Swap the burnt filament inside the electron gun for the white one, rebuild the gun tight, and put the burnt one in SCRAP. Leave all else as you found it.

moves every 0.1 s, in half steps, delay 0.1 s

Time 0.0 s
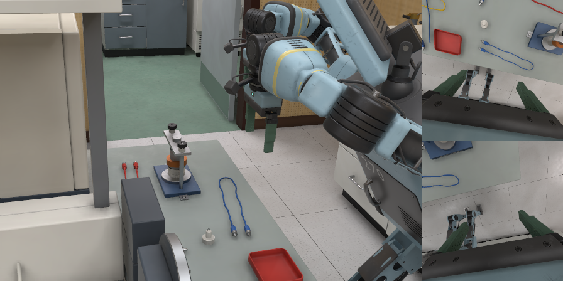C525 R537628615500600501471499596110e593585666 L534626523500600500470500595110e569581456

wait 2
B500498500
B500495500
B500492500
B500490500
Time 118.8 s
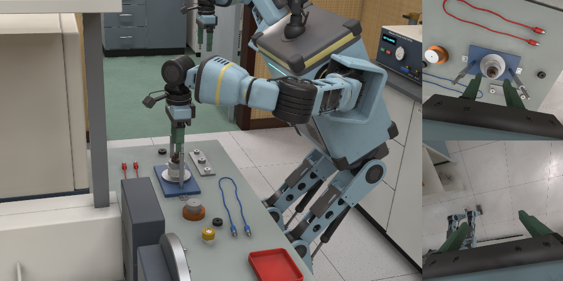C525 R497628752500600501470499595110e552586805 L483654569500600500471500596047e555606543

L500512500500500500494
L500524500
L501534498
L498538499
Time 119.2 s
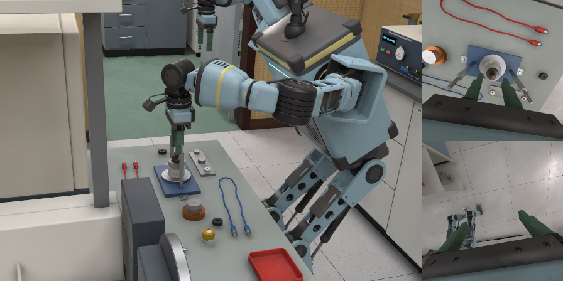C525 R497628752500600501470499595110e552586805 L483657569500600500471500596041e556607543

L498534499
L500524500
L500512500
hold
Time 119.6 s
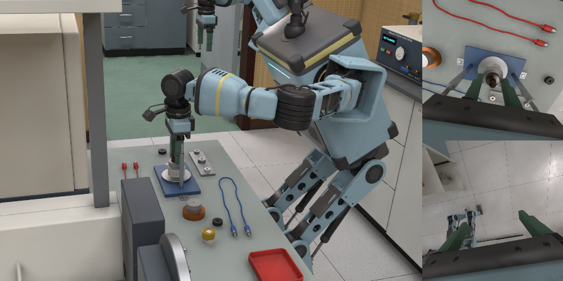C525 R497628752500600501470499595110e552586805 L483663568500600500471500596041e556610542

hold
L500500500500500500478
hold
hold
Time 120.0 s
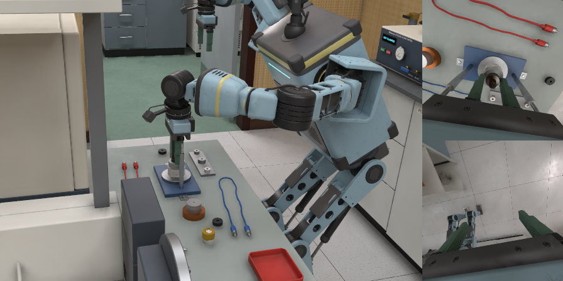C525 R497628752500600501470499595110e552586805 L483663568500600500471500596029e556610542

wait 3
L500488500
L500478500
L500468500
L502464501
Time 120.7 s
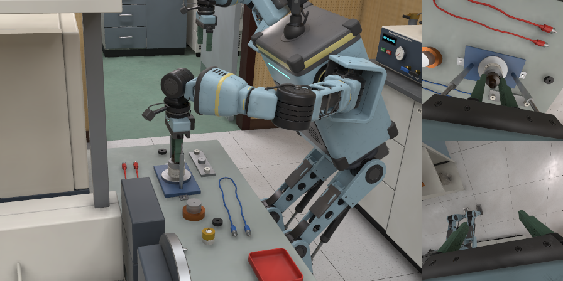C525 R497628752500600501470499595110e552586805 L483661568500600500471500596028e556610542

L502466501500498500500
L501460498500494500500
L504440493500488500500
L511422485500484500500
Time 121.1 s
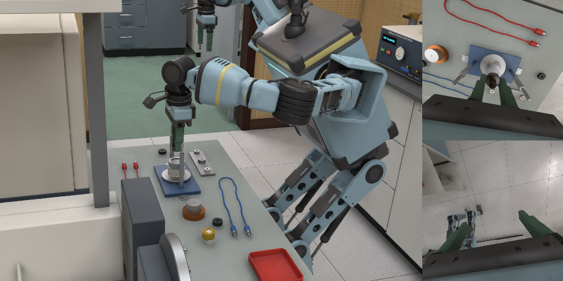C525 R497628752500600501470499595110e552586805 L483652568500600500468500595028e556607543

L524416467500480500500e525460494
L538422446500478500500
L553446425501476498500
L562474409501476498500
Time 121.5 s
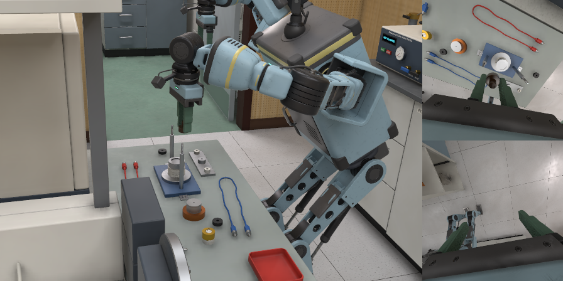C525 R497628752500600500470499595110e552586805 L489635559499600500454500589028e561599541

L567498400500476500500
L568512399500474500500
L567524400500474500500e574520469
L566532402498476499500e572516475
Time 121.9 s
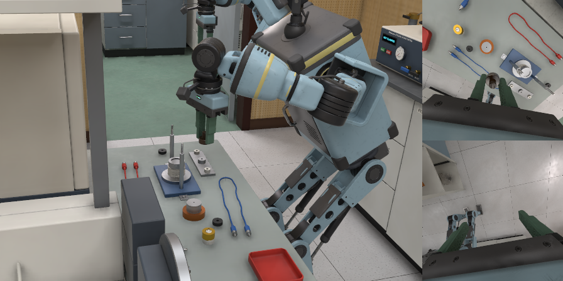C525 R497628752500600500470499595110e552586805 L504635538500600500438500578028e576602533

L566536402498476499500
L565540404500474500500
L564544406500474500500
L563544407500474500500
